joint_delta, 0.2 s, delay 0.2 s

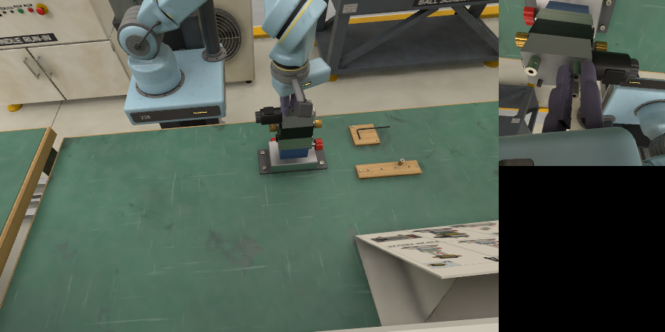R joints -87 55 -84 89 23 103 129, 441 370 217, 0 1 -100, 33 -94 -1, 9. Torso joints 472. Base. Camera 873 286 654, -56 -1 -83, 6 100 -5

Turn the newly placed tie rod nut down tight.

R528432609492461406231515 B500500500
